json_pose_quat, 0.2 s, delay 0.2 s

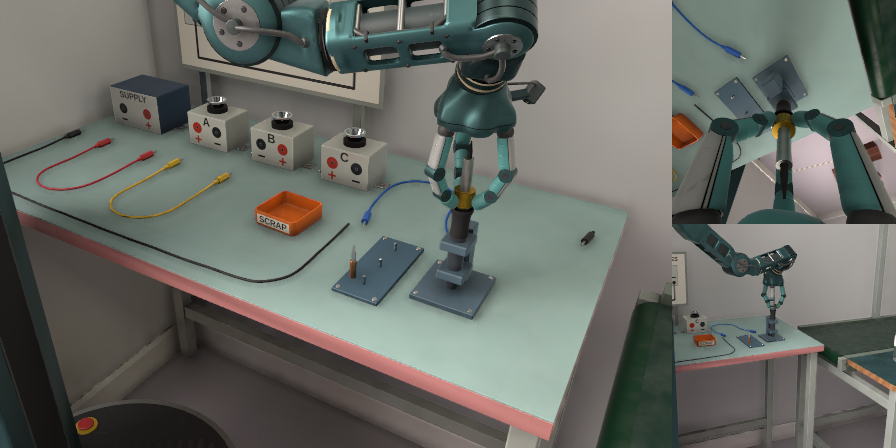R 577 -131 957, 0 -1 -100, -14 -99 1, 21, tips 0 -20 152, 17 10 153, -16 9 152. Camera 329 -806 1320, 11 86 -51, 99 -12 2
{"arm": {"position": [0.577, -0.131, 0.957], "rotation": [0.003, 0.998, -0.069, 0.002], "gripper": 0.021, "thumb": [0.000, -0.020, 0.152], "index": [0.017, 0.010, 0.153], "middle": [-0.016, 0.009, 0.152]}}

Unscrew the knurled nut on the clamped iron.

{"arm": {"position": [0.577, -0.130, 0.958], "rotation": [-0.002, 0.997, 0.079, 0.004], "gripper": 0.007, "thumb": [0.000, -0.013, 0.150], "index": [0.010, 0.005, 0.149], "middle": [-0.010, 0.006, 0.149]}}
